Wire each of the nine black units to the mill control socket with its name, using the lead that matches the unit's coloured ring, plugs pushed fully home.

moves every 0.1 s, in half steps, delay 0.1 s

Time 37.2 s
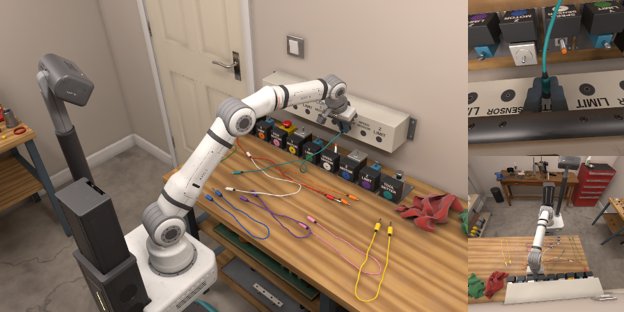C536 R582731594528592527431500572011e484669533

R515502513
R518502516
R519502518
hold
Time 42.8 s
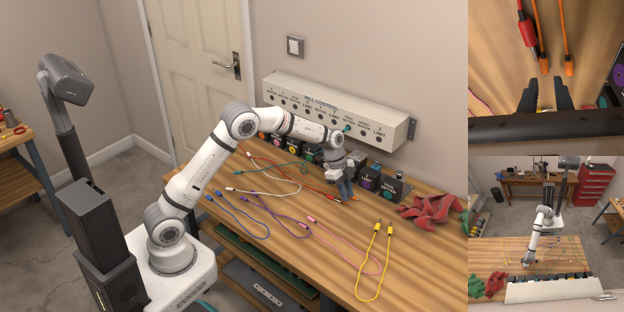C536 R577770543525593472574500567022e487669526

R504524499
R500522500
R494518505
R488510511
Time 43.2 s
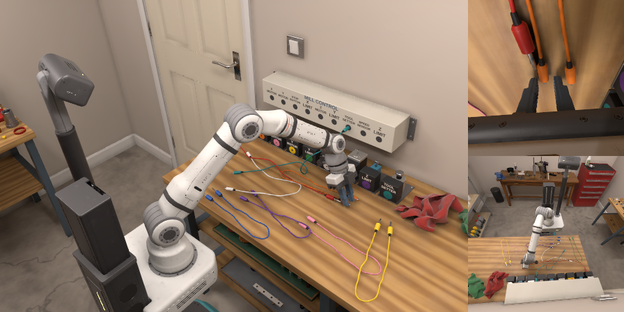C536 R577775543525593472575500567022e490672527

R487504515
R487502515
R490500510
hold
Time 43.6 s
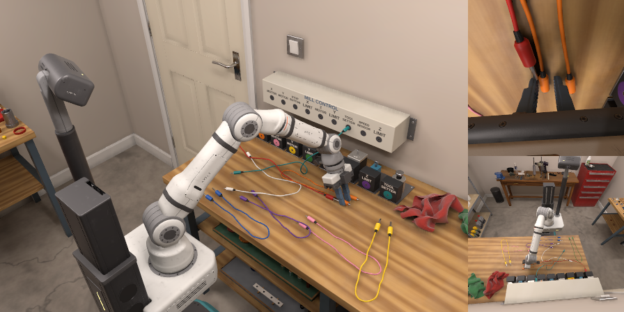C536 R575777546525593472575500567022e489671528

hold
R500500500500500500478
hold
hold
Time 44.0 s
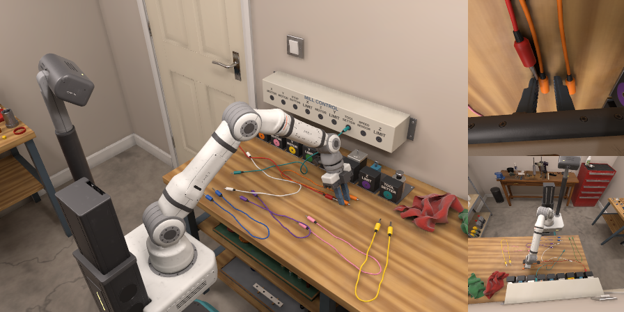C536 R574776546525593472575500567022e489671529

hold
hold
hold
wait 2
R479490504
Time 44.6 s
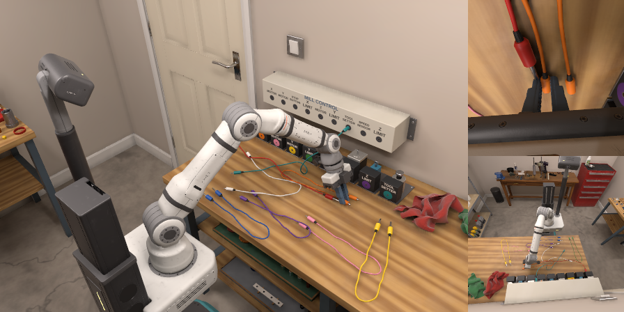C536 R574776546525593472575500567012e489671529

R452478507
R428466511
R416460510
R411458513
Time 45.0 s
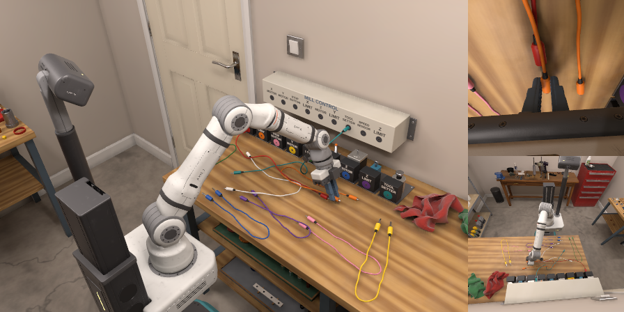C536 R563771548526593472574500567012e482665528

R408460516
R407464524
R410470533
R414476546
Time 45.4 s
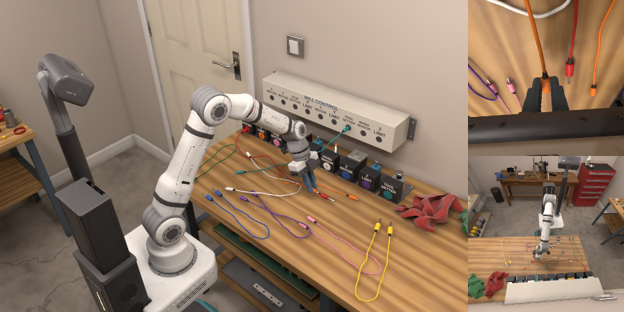C536 R544763552526593472574500567012e467655527

R418484556
R422490563
R425494566
R426494567
